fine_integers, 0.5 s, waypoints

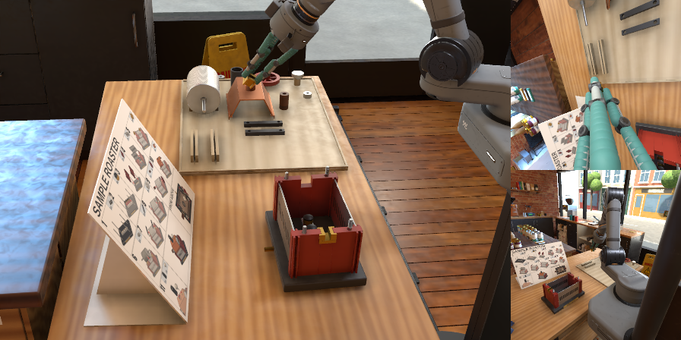R 588 -304 255, 53 -25 -81, -79 -50 -36, 23. Base. Camera 742 1085 877, -10 -83 -54, -99 11 2
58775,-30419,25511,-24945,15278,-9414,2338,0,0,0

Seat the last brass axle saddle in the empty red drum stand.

57313,-28287,25444,-20676,21492,-9528,1488,0,-1,1
